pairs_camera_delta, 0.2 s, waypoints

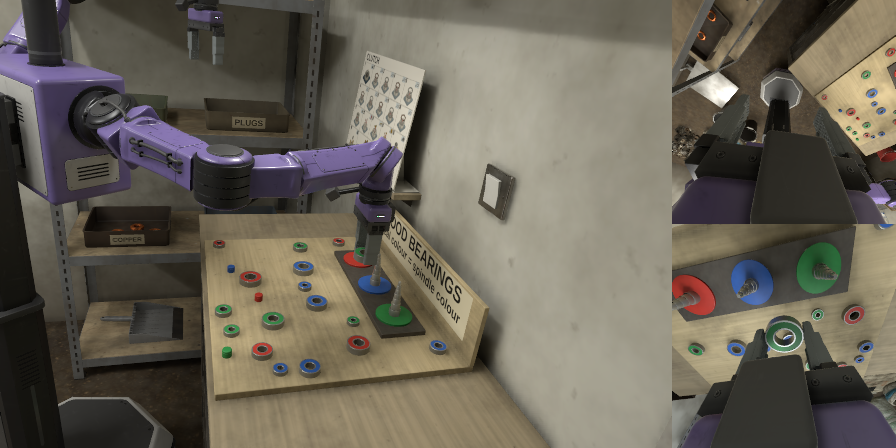R 65 62 1063, -11 91 41, 26 42 -87, 51. L -364 -465 1368, -10 91 40, 78 33 -54, 94. Base. Camera 1481, 11 -91 -40

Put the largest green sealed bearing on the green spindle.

R: position x=+48 y=+20 z=-33 rotation rx=-0.2 ry=+0.2 rz=-0.5 grip=-11 | L: position x=+0 y=+0 z=+0
